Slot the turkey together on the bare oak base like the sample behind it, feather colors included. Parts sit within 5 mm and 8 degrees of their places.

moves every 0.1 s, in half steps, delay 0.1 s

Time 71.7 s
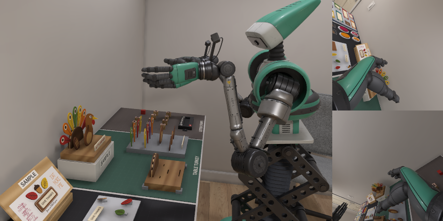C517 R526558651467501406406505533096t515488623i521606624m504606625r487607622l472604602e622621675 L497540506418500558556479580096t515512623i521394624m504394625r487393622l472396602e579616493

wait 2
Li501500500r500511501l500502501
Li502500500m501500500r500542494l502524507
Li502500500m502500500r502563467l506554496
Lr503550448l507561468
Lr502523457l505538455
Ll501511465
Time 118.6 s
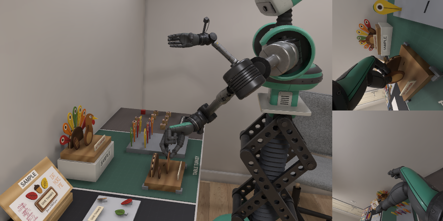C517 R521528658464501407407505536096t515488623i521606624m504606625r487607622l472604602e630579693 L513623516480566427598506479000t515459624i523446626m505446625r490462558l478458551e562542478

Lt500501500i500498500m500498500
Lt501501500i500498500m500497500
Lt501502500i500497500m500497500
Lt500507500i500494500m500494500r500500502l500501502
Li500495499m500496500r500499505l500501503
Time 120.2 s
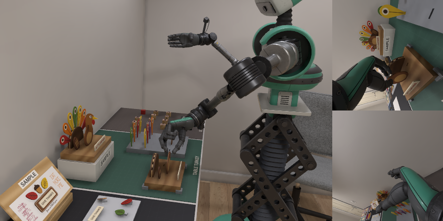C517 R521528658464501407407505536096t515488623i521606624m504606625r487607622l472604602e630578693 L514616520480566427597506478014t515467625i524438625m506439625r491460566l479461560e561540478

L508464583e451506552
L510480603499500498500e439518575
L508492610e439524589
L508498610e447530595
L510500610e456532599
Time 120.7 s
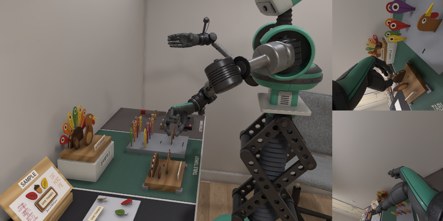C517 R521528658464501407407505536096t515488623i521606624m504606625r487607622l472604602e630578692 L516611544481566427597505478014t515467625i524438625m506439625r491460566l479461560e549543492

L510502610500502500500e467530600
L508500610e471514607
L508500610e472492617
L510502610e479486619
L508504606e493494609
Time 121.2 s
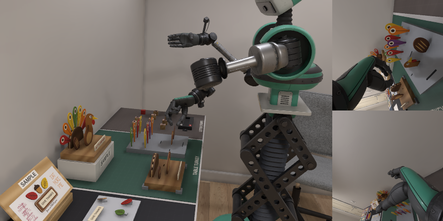C517 R521528658464501407407505536096t515488623i521606624m504606625r487607622l472604602e630579692 L519611576480565427597505478014t515467625i524438625m506439625r491460566l479461560e538547528

L508506596e506510592
L505512582502502499500e512514576
L506520563
L504522543
L501520523
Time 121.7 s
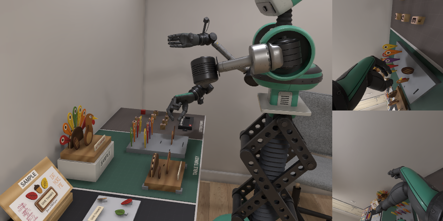C517 R521528658464501407407505536096t515488623i521606624m504606625r487607622l472604602e630579693 L521615596480566427597504477014t515467625i524438625m506439625r491460566l479461560e541550548

L500516508
L501510502
hold
hold
hold
hold
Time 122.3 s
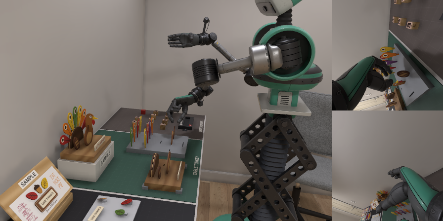C517 R521528658464501407407505536096t515488623i521606624m504606625r487607622l472604602e630579693 L521618598480566427597504477014t515467625i524438625m506439625r490460566l479461560e542552549

L498514501498500501500
L498530499
L499540498498500501500
L500542500
L500534500
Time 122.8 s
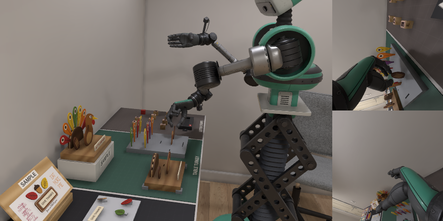C517 R521528658464501407407505536096t515488623i521606624m504606625r487607622l472604602e630579693 L520626598480565426597504477014t515467625i524438625m506439625r490460566l479461560e544556551

L500524500
L500512500
hold
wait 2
Lt500494500i500504500m500504500
L500500500
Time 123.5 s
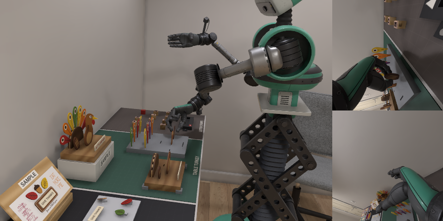C517 R521528658464501407407505536096t515488623i521606624m504606625r487607622l472604602e630579693 L520629598480565427597504477014t515467625i524438625m506439625r491460566l479461560e545558552

Lt500494500i500505500m500504500
Lt500495500i500505500m500504500
Lt500495500i500505500m500504500
Li500505500m500505500
Lt500494498i499502499m500501499
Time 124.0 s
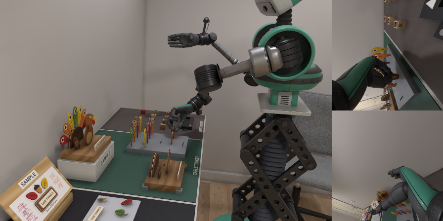C517 R521528658464501407407505536096t515488623i521606624m504606625r487607622l472604602e630579693 L520629598480565427597504477000t515460625i524445626m507445625r490460566l479461560e545558552

Lt501485494i498505497m499504497r500500498l500500498
Lt503477490i498509496m499508495r500500497l501500497
Lt503477490i498511496m499510495
Li498511495r500500497l501499497
Li497511495r499500497
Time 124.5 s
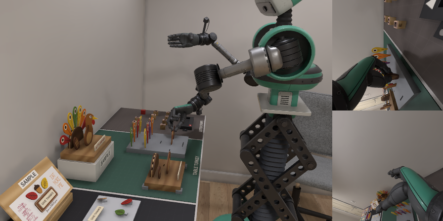C517 R521528658464501407407505536096t515488623i521606624m504606625r487607622l472604602e630579693 L520629598480565427597504477000t515458624i524445625m506444625r491460563l479461557e545558552

Ll500500498
Lm499511495r500500497l500500498
hold
Lr500499497l500499498
hold
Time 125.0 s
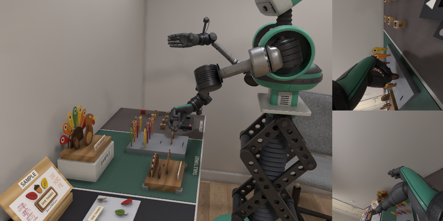C517 R521528658464501407407505536096t515488623i521606624m504606625r487607622l472604602e630579693 L520629598480565427597504477000t515458624i523445625m506445625r490460558l479460553e545558552

hold
L500490500r500499499l500499499
L500474500
L500456500e488472495
L500440500r499499499l500500499e483464492
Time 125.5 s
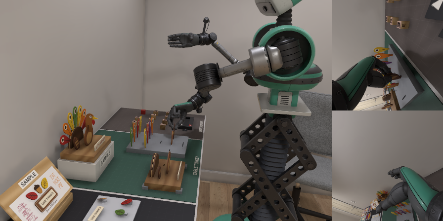C517 R521528658464501407407505536096t515488623i521606624m504606625r487607622l472604602e630578692 L520624598480565427597504477000t515458624i523445625m506445625r490458557l478458552e544555551

L499422498500498500500e480456487
L500406494e476430488
L495408470e473414473
L491430434e474424441
L486460404e480438418
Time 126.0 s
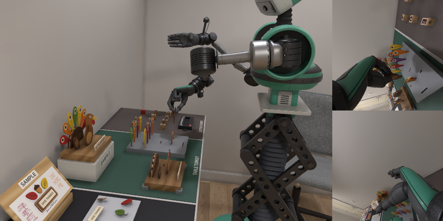C517 R521528658464500407407505535096t515488623i521606624m504606625r487607622l472604602e630578692 L519602591480565427597505477000t515458624i523445625m506445625r489458556l478459551e537537543

L483478392500498500500e488430418
L482492389e496430424
L482500389e504454415
L482508391e511476403
L482512391500498500500e519492403
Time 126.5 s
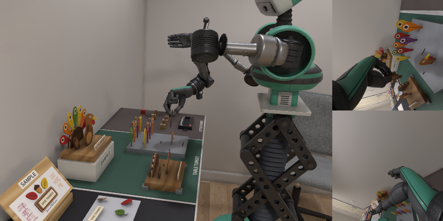C517 R521528658464501407407505535096t515488623i521606624m504606625r487607622l472604602e630578692 L514601561480565427597505478000t515458624i523445625m506445625r489458556l478459551e537523519

L485524392
L484536396
L485548406e532530419
L489556422e537554422
L493558440e535562442
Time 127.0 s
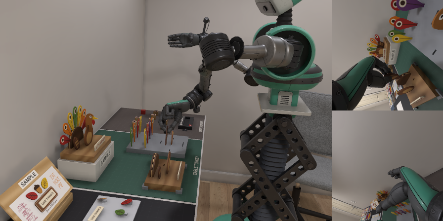C517 R521528658464501407407505536096t515488623i521606624m504606625r487607622l472604602e630578692 L510611535481565427598505479000t515458624i523445625m506445625r489458556l478459551e545529495

L494554458e525550465
L497546476e516538483
L499532490e509530495
L501520498
hold
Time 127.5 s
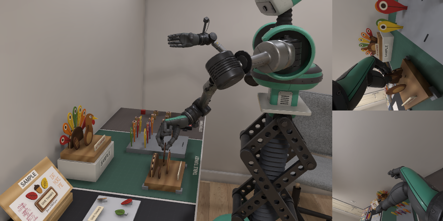C517 R521528658464501407407505536096t515488623i521606624m504606625r487607622l472604602e630578692 L509622529481565427598505479000t515458624i523445625m506445625r489458556l478459551e550539491

hold
hold
Lt502479491m500511494r500502501
hold
Lr500502501
Lr500502501
